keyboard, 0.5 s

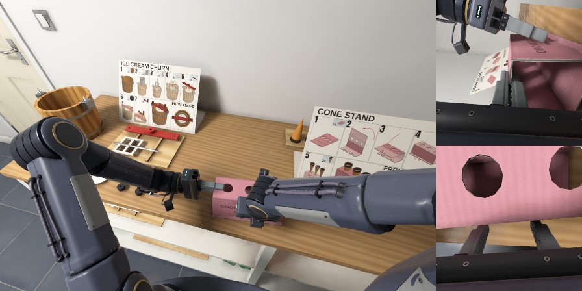R 109 591 281, 3 97 26, 99 1 -14, 60. L 7 540 352, 99 0 -14, 0 100 0, 2. Base. Head 9 45. Camera 1437, 0 70 71, 100 0 0

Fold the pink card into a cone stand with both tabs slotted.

R> d1 r1 w1 L> f3 k4 x2
